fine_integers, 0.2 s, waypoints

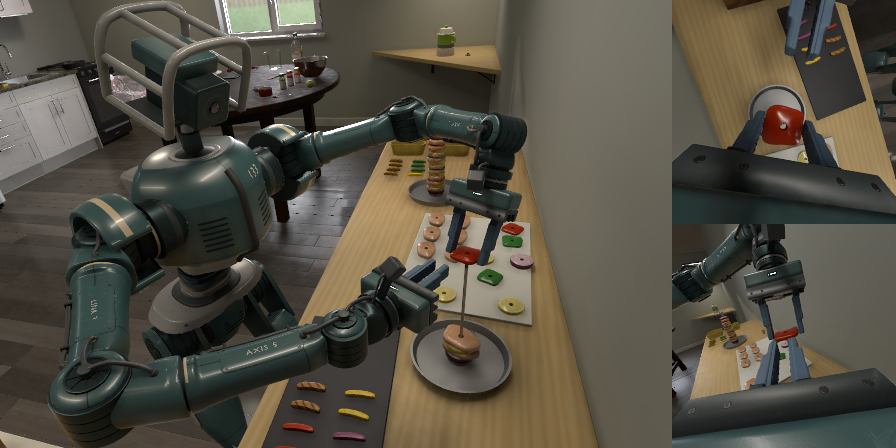R 528 59 283, 16 99 -3, 99 -16 -1, 14. L 543 154 268, -7 -37 -93, -98 17 0, 52. Base. Camera 764 -464 704, -56 67 -50, 80 60 -9
52750,5923,28330,-13561,-11479,-13028,1421,54333,15367,26824,18175,-21644,3502,5211,0,0,0

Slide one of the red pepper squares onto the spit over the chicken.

52740,5935,28335,-13559,-11481,-13026,1421,54422,15165,26123,18177,-21644,3546,5150,-10,1,0
